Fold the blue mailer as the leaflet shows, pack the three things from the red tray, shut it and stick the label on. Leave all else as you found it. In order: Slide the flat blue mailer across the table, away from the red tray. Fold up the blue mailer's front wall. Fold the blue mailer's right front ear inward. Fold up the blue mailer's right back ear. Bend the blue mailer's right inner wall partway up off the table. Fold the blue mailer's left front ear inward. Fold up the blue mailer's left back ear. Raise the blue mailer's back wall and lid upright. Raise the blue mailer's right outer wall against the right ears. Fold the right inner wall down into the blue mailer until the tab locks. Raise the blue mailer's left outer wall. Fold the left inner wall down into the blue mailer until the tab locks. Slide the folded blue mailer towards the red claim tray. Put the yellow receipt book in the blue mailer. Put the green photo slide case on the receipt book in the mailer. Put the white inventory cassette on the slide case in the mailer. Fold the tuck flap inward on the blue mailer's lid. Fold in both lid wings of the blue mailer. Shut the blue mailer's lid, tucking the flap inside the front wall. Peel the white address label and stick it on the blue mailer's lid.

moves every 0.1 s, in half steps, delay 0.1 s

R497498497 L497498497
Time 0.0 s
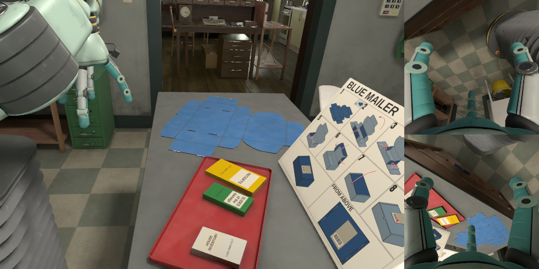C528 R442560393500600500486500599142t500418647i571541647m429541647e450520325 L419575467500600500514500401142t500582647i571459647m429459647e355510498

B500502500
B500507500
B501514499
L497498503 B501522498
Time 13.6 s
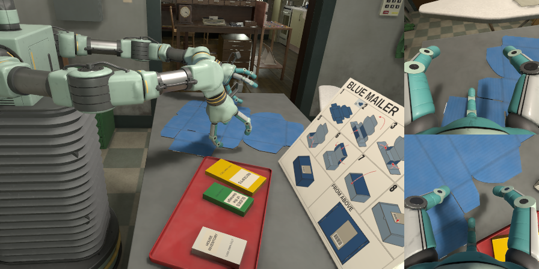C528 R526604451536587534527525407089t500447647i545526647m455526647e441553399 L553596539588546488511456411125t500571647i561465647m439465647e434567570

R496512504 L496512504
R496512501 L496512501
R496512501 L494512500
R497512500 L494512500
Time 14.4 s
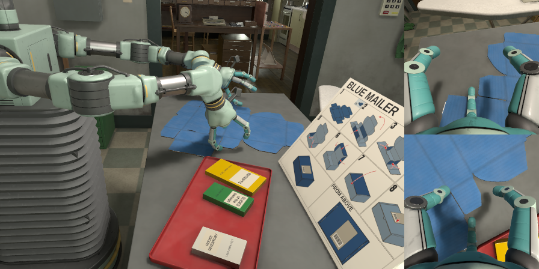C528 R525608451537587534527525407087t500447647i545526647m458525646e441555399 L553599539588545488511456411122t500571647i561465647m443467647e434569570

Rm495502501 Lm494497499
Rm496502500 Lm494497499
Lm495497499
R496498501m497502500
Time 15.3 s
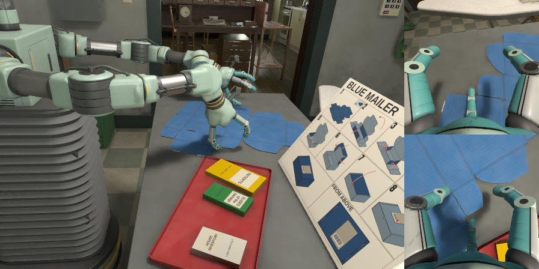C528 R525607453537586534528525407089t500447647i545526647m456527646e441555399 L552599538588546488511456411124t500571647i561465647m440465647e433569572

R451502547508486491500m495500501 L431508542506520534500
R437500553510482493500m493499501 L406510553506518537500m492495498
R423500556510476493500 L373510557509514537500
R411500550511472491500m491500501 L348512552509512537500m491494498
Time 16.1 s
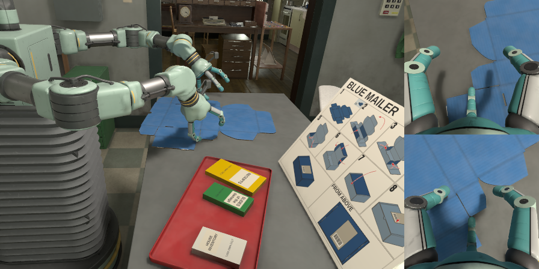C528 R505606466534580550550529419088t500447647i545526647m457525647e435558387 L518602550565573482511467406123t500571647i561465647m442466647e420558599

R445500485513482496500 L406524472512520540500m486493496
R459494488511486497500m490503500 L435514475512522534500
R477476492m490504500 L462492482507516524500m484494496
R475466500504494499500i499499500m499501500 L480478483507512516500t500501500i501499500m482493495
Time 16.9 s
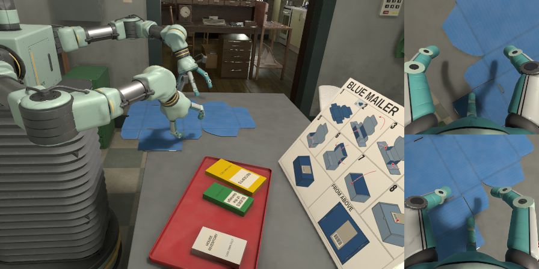C528 R488602466528574561564533430077t500452646i539522646m461522646e426560375 L497603542537591482500481402136t500572647i562464647m427458643e420548597

R362502532501480501500t500500501i503502501m496502501 L473516422521540527500m505503502
R362504535501480501500t500501500i499499500m501499500 L471516424521540527500t500502500i502499500m502501501
R360502536500480500500t500506499i492495499m508495499e489498489 L471516424521540527500
R362502535501480499500t500505500i497498500m504498500 L470514425523540525500t500502500m499499500
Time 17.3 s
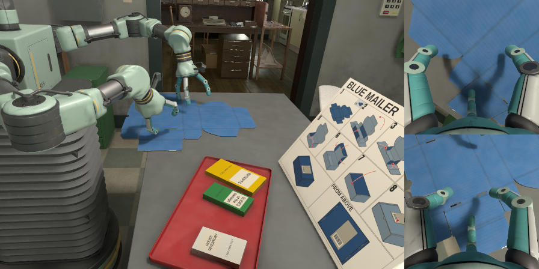C528 R466602471522574564571533438076t500453647i539523647m460523647e422560370 L493606529520597488480492402133t500574647i565463647m435463646e428544583

R362502535501480499500t500502500m502499500 L470516425523540525500
R377502531501482501500t500508499i492495498m509495498 L473514434520536522500
R415500520501486501500t500501500i501500500m499501500 L483508455
hold
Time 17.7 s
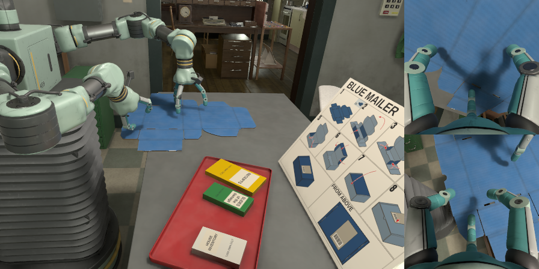C528 R444603477515573567577533446064t500458646i534520646m466519646e420561369 L488609518504600498460499408136t500576647i565462647m434462646e434542567

R486498506
hold
L497498503500500500500
hold
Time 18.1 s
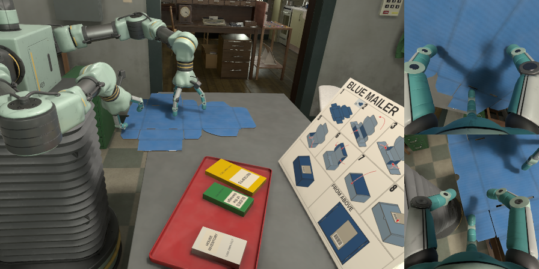C528 R439603478513573567579534449066t500459647i535520646m464521646e421561369 L487609515501600500455500411136t500576647i565462647m434462646e435541563

hold
hold
hold
R499500501 L500498503
hold
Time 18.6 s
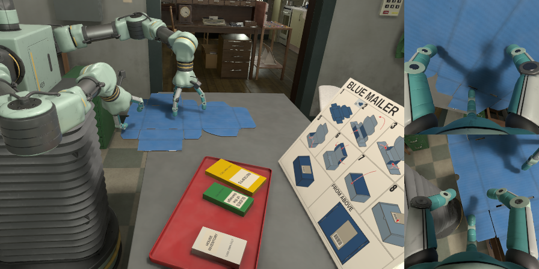C528 R439603478513573567579534449067t500459647i536520646m464521646e421561369 L487610515501600500455500411136t500576647i565462647m434462646e435541563

hold
R497498503
hold
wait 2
B494503499
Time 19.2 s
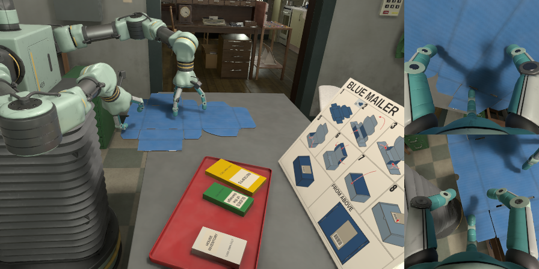C528 R439603478513573567579534449067t500459647i536520646m464521646e421561369 L487610515501600500455500411136t500576647i565462647m434462646e435541562

B483508497
B475512495
B477511496
B487506498
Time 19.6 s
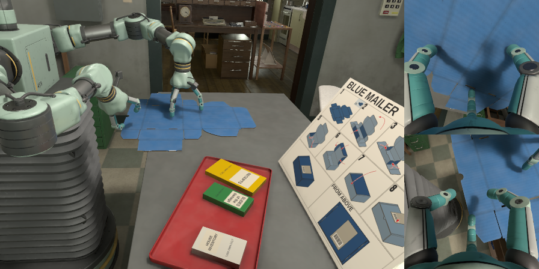C528 R434604479513573567578534448067t500459647i536520646m464521646e414561371 L482610516500600500455500411136t500576647i565462647m434462646e430541564

hold
R516506496
hold
hold
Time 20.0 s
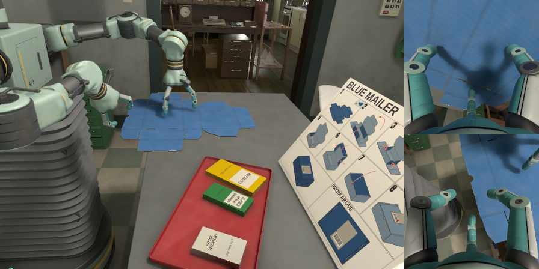C528 R430603481513573567578534448067t500459647i536520646m464521646e410561372 L478610517500600500454500411136t500576647i565462647m434462646e427542564

hold
hold
hold
hold
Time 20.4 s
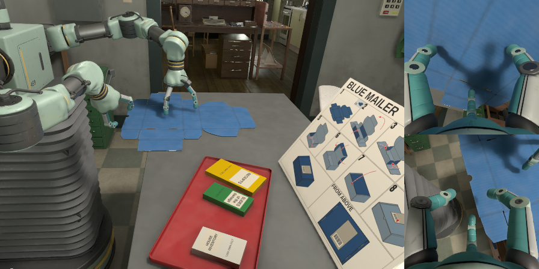C528 R429603480513573567578534448067t500459647i536520646m464521646e410561372 L478609517501600500454500411136t500576647i565462647m434462646e427541565

hold
hold
hold
hold
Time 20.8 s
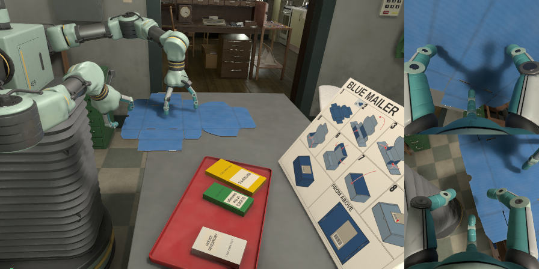C528 R430603480513573567578534448067t500459647i536520646m464521646e410561372 L478610516500600500454500411136t500576647i565462647m434462646e427541565

R496494496500498500500 L490506499500498500500
R494492489 L484516496500496500500
R494492489499496501500 L484528496
R496498499500498500500 L489532497
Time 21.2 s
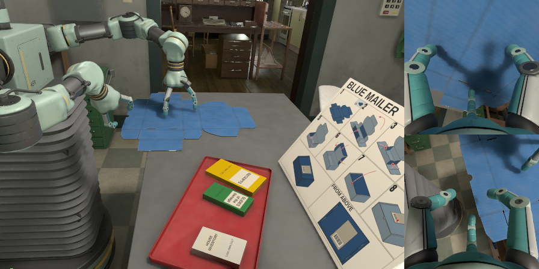C528 R429603480513573567578534448067t500459647i536520646m464521646e410561371 L477611516500600500455500411136t500576647i565462647m434462646e427542565

R503526523504506499500 L494532500
R512554548508514497500 L496532501
R532554562511518497500
R550526560510516499500 L497532503m501501501
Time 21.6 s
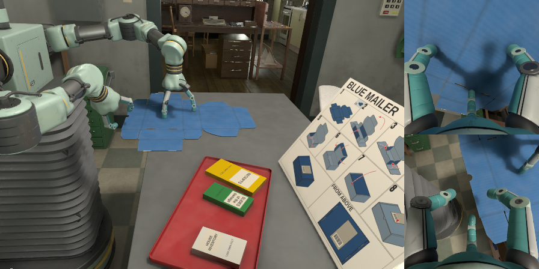C528 R430606481514572568578535447067t500459647i536520646m464521646e411564372 L476613516501600500456500410137t500576646i566462647m434461646e427544565

R551480542507512499500
R544444524 Li501500500
R544422512m503500500 Li501501500
R552420510m508500500 Lm502502502
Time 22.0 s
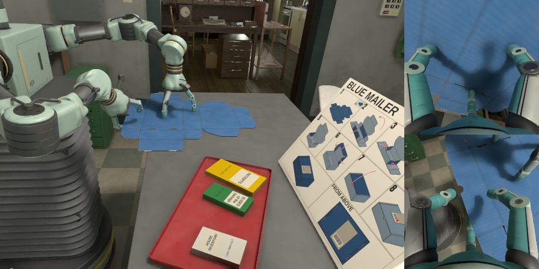C528 R437607489520569570573537443070t500459647i536520646m458520646e416568378 L477613516501600500456500410137t500576646i565461646m433461646e427544565

R569432509m511499500
R582450511m513499500
R591476511m516501500
R593500511m516503500e520496525 Li501503501m503503502
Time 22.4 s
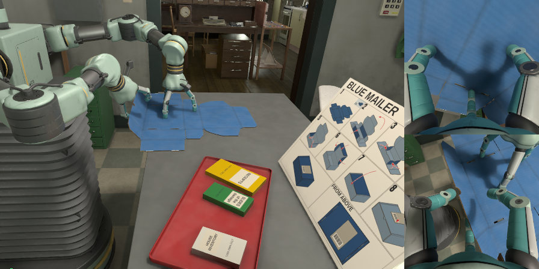C528 R445596490520569570573537442071t500459647i536520646m456518646e419561381 L477613516500600500457500410137t500575647i566461646m433461646e427544565

R588526511m514504500
R576544511 Lm503504502
R554538505m509505500 Lt500502500i501503500
Rm506507500 Li501503500
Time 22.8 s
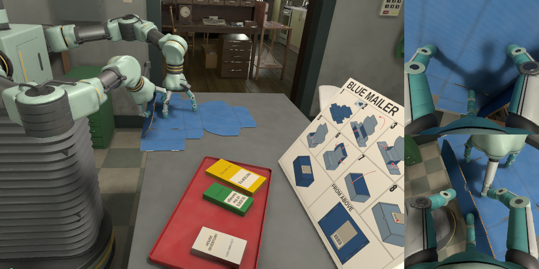C528 R459598491520569570573537443063t500459647i536520646m467516646e422561385 L477613516500600500457500410137t500576646i566461647m433461646e427544565

Rm502511501 Li501503500m503504502
R503504503m499513502
R475482500m498515502 Lt500500501i500504501m505505502
R442464499m496517503
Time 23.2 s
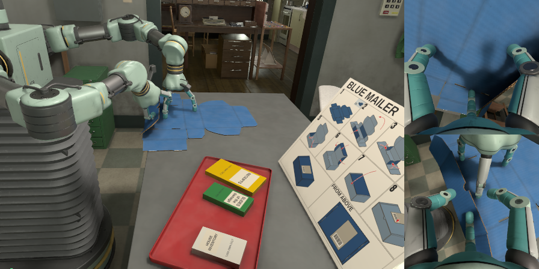C528 R462601491520569570573537443060t500459647i536520646m471511644e422563386 L477613516500600500457500410139t500577646i567461646m433461646e427544564

R411466494m495518502
R395486487t500501500i499500500m494513501 Li499504501
R416508462501500499500m496510500 Li498503501m505503502
R449520435504502499500m497498500 Lt500495501i493504502m508504502
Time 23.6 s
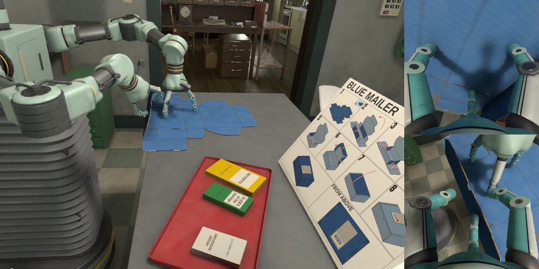C528 R451596490521568570573536443067t500459647i536520646m468528647e420560382 L477613516500600500457500410139t500578647i567462647m433462646e427544565

R485520404507502499500t500503499i496498499m503488499 L494532500500502500500t500493502i491505503m510505503
R509516391507502499500t500502500i499499500m498490500
R536510406504494499500t500503500i497498500m500493500 Lm509505503
R558502439501484499500t500500501i501500500 Lt500495501i492505502
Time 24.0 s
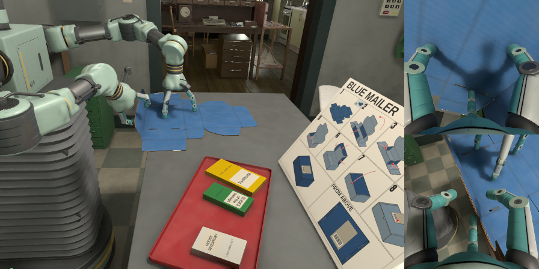C528 R445599477522566572573537443062t500461646i533519646m467522646e408563370 L477613516500600500457500410139t500577647i567461646m433461646e427544565

R571498485500470497500i501501500 Lm508505503
R571494525500460494500t500499500 Li493505502
R554494553501454490500
R533496569504452487500 L494532503t500496501i494504502m507504502
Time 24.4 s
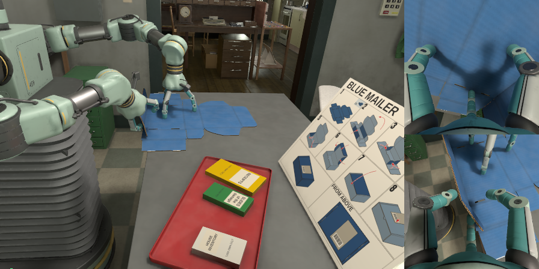C528 R455600471514565575580537453062t500461647i534519646m465518647e407564369 L477613515500600500456500410139t500576646i566460646m432460646e427544565

R505498578507452484500m502503500 Lt500497501i495504502m506504502
R479500578508452483500e549514559 Li496504502m505504502
R454504572506452483500m503502500 Lt500498501i497503501m505503502
R437506561506456483500 Lm504503502
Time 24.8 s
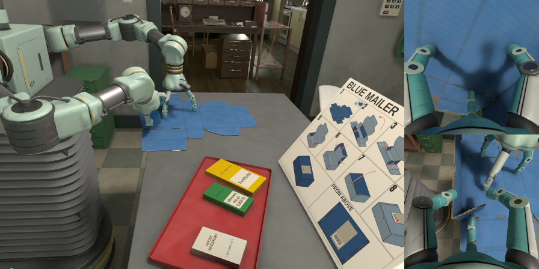C528 R457599482498563578592531477063t500461647i534520646m465521647e417567380 L477613515500600499456500410139t500576646i566460646m432460645e427544565

R447506540503468489500m502499500 Li498503501
R468502521m502498500 Lt500499501
Rm501497500 Li498502501
Lm503502501
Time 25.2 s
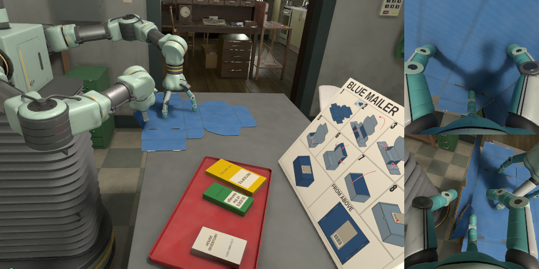C528 R449600490487562578597525497063t500461647i534520646m467522647e421568384 L477613515500600499456500410139t500577646i566461646m432461645e427544565

Rm500497500
R500500503500500500500
Rm499498500 Lt500499500m503502502
hold
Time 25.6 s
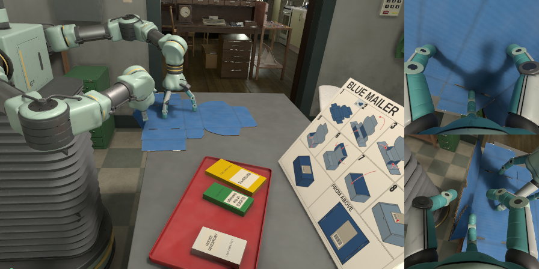C528 R448600490486562578597524498062t500461647i534520646m468520647e421568384 L477613515500600499456499410139t500577647i566461646m432461645e427544565

R501500501
R503502503m499499500
Rm498499500 Li499502501
R500500503
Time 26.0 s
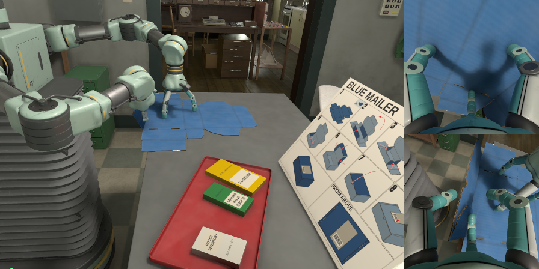C528 R449600490487562578597524498062t500461647i534520646m467519647e421568384 L477613515500600500456500410139t500576646i566460646m432460645e427544565

hold
Rm498500500
hold
Rm498500500
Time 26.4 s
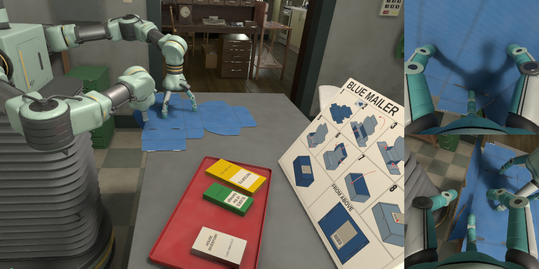C528 R449600490487562578597524498062t500461647i534520646m466519647e421568384 L477613515500600500456500410139t500576646i567460646m432460646e427544565

R511496494500506503500
R532490481499520507500m499501500
R549484464496532513500
R551482452494538517500
R546482445493538518500
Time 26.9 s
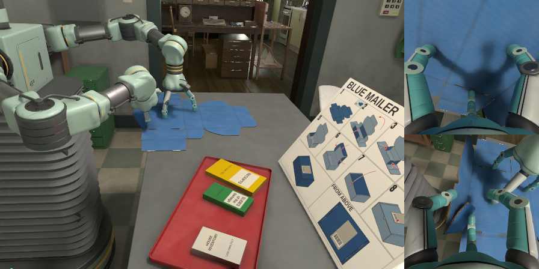C528 R454599487492562578595528487063t500461647i534520646m466520647e420567383 L477613515500600500456500410139t500576646i567460646m432460646e427544565

R543484442493536518500
R555484442494530514500t500499500 L493518504
R570486443499524510500 L490492504
R589486441503518506500t500498500i501501501m499501500 L475478503
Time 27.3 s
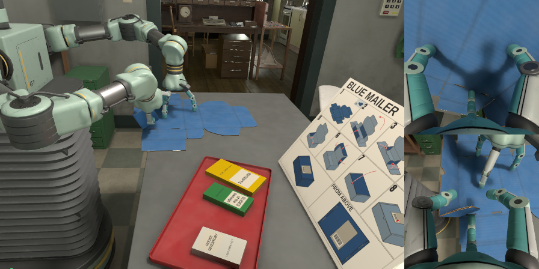C528 R462597477501564577588536468063t500461647i534520646m466520647e417564379 L477613515500600500456500410139t500576646i567460646m433460646e427544565

R601486443506514503500t500499500 L449476500
R604486443507514501500t500499500i502501500 L425480499t500499501i498502501m502501501
R606488444510514499500i501500500 L411488499t500501500i500501500m499500500
R609498447510514499500 L421504501i501500500
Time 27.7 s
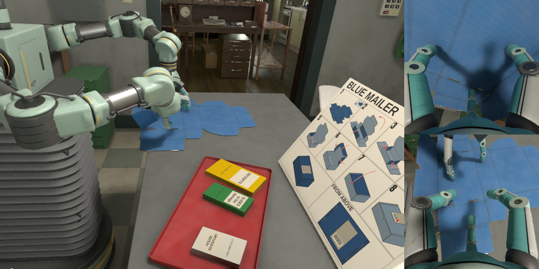C528 R479595467506562578584540462066t500459647i535521647m465520647e417564379 L469611515500600500456500410135t500576647i565462647m435462647e425541569

R611508450511516497500 L446524500i500499500
R594512458510514499500 L472532500500500497500i500499500
R559510474507510499500 L487524502501500487500
L490512501501500479500t500499500
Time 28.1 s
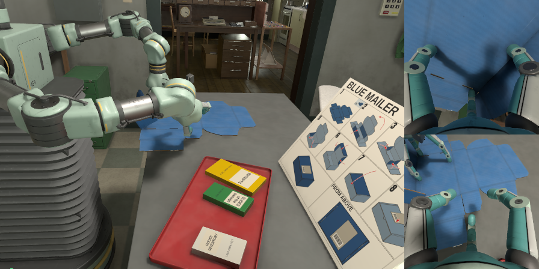C528 R496596459513557581581541458066t500459647i536521647m465520647e422566385 L461613515501600500456501410137t500577647i566461647m433461647e424541575

R504498499 L490510501501500473500m501501500
R501514504501502499500 L490510501501500470500i500501500
R504544510501504499500 L492510503501500470500m501502500
R504556532503504500500 L494510503501500476500
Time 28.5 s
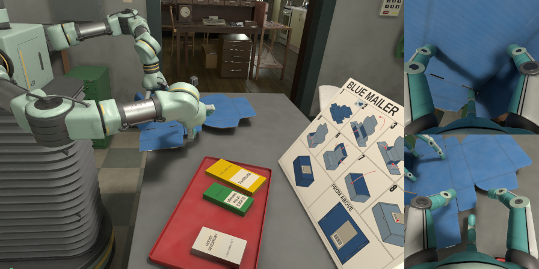C528 R498597458514556582580542458066t500459647i536521647m465520647e423567387 L460612515516599501457508410138t500576646i566461646m433460646e423540577

R500540565e514522528 Li500502500
R495500593500502500500 L500514503500500497500m501503501
R491460603497502500500 L501518504499500510500m502503502
R491446606492500500500 L504522504499500518500m502504502
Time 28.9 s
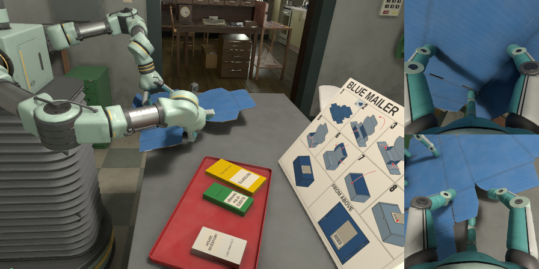C528 R498603468516555582580542457066t500459647i536521647m465520647e424571390 L460612515522597501457511410138t500576646i566461646m433460646e422539579

R492454608487500502500 L504528504497500525500t500499501i499502501
R494486615484500502500 L504530504497500528500
R492524616483500503500m502497500 L503534503499502530500i499503501
R494540598486500503500m504495500 L503536503499502524500m503505502
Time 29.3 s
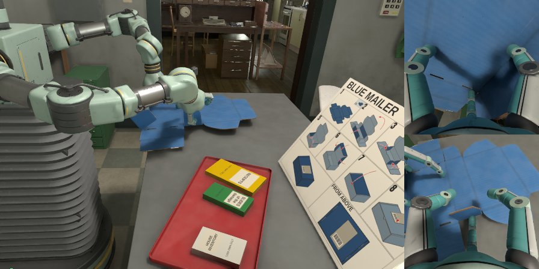C528 R498597485516560578579539454069t500459647i536521647m461524647e429565398 L460613515509600500457504410138t500576647i566461646m433461646e423540577

R495534559
Rm502497500
Li500503501
Rm500499500 L494532503500500500500m504504502
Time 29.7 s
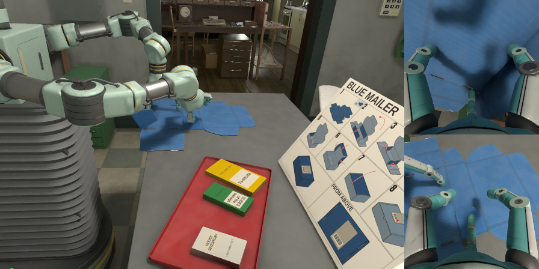C528 R497602495515565575579538452065t500459647i536521647m466519647e433565407 L461613515500600500456500410138t500577647i566461646m433462646e424541574

Rm499500500
Lt500498501m505505503
Rm498501500 Li500504502
Li499504501
R500500500m497502500
Lm505505502
hold
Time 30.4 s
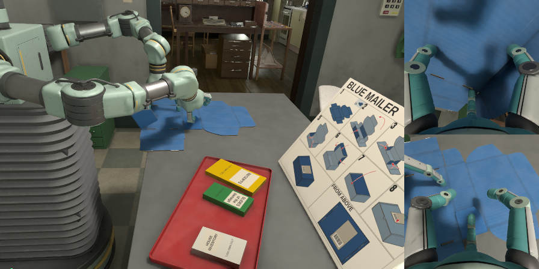C528 R497602494515564575579538452065t500459647i536521647m465519646e433565407 L461613515500600500456500410138t500577647i566462647m433461647e424541574

Rm498502501 Lt500497501
Lm506505502
hold
Lm506506502
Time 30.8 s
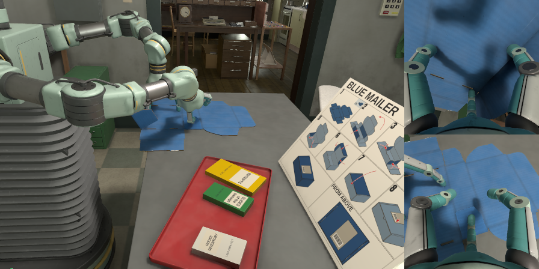C528 R497602494515564575579538452067t500459647i536521647m464520647e433565407 L461613515500600500456500410138t500577647i566462646m433461646e424541574

R500494494499500501500m499501500
R503476472486500503500 Lm506506503
R505456441476500504500 Lt500496501
R497454410475500503500 Lm507506503
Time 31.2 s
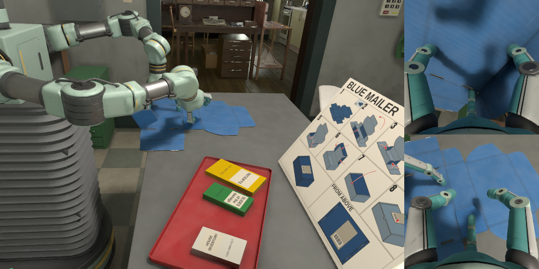C528 R497602493514566574579538451067t500459647i536521647m464521647e433564406 L461613515500600500457500410138t500577647i566462646m433461646e424541574

R481468391483500503500m500500499
R464484380496500501500m501500500
R452492374508500500500m501499500 Lm507507503
R443496376516500498500
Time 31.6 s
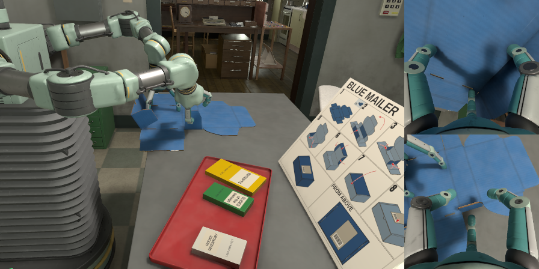C528 R495596477514573567578533447067t500459647i536521647m463521646e429556398 L461613515500600500457500410138t500577646i566462646m433461646e424541574

R433502380517500497500 Lt500495501m508507503
R420508393514500497500
R407514403511500497500
R398520413510498499500e400516405 Li498505502
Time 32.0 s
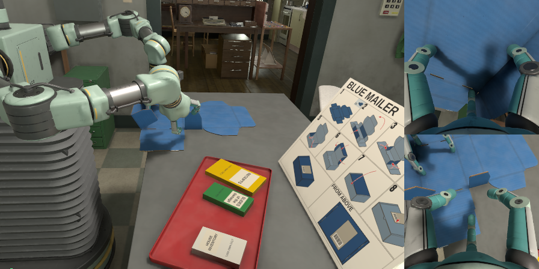C528 R485596457515567572579536450067t500459647i536521647m464520647e416560378 L461613515500600500457500410138t500577646i566461646m433461646e424541574

R392524419508498500500 Lm508508504
R393532426508498500500
R401542438 Lt500495502
R426556472504500501500 Lm509509503
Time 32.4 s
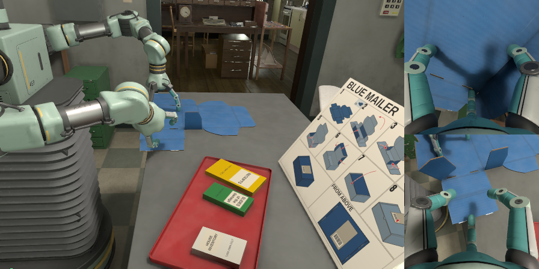C528 R468600444515563576579538452066t500459647i536521647m464520647e399563363 L461613515500600500457500410138t500577646i566461647m433461647e424541574

R452564512
R476534547
R491488564
R499432564501500499500
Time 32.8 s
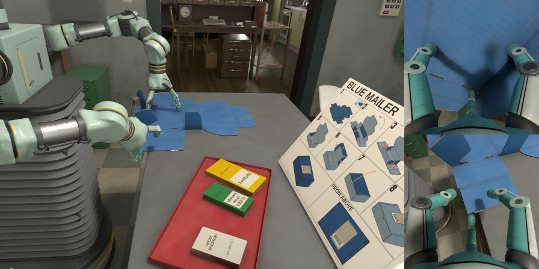C528 R458609442515562577579539453067t500459647i536521647m464521647e391566358 L461613515500600500457500410138t500577646i566462647m433461646e424541574

R500396557 Lt500494502m509509503
R499380558504500499500e530458515 Li497505501
R495380568507500499500m502499500 Lm510509503
R492394588510500499500
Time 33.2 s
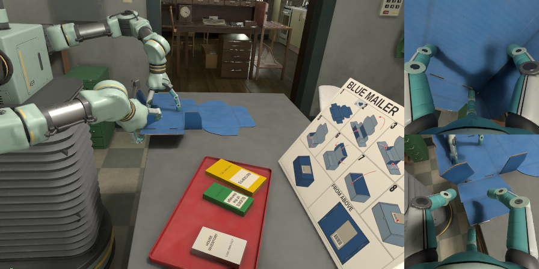C528 R458596451516561578579539453068t500459647i536521647m462521647e395562360 L461613515500600500457500410138t500577646i566462647m433461646e424541574

R492412605511498497500 Lm510510504
R491436620513498498500m504499499
R490458625511500497500
R491478609506500500500 Lt500493502
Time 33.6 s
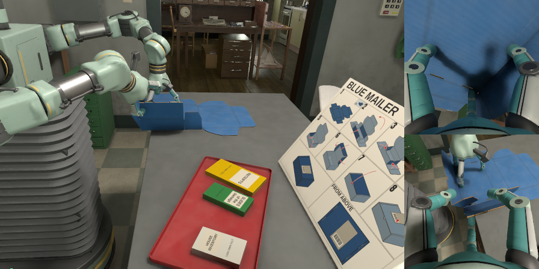C528 R457581466516557581580541456068t500459647i536521647m462521647e403557366 L461613515500600500457500410138t500577647i566462646m433461646e424541574

R493490575497500500500m503499500
R500490508486500503500 Lm511510503
R507482448473500504500m502498500e490456493
R511472409463500506500e480438489
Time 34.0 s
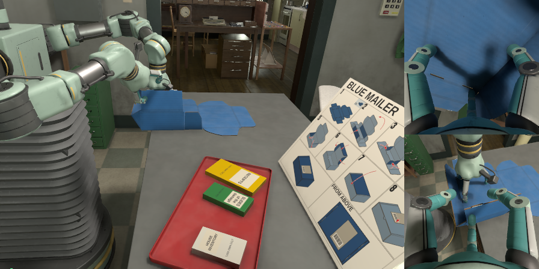C528 R456578480516557581580541456066t500459647i536521647m465521646e411555373 L461613515500600500456500410138t500577647i566462646m433461646e424541574

R511464404459500507500 Lm511511504
R508474432468500507500
R505482463m500499500 Lt500492502i496506502m512511504
Rm499500500
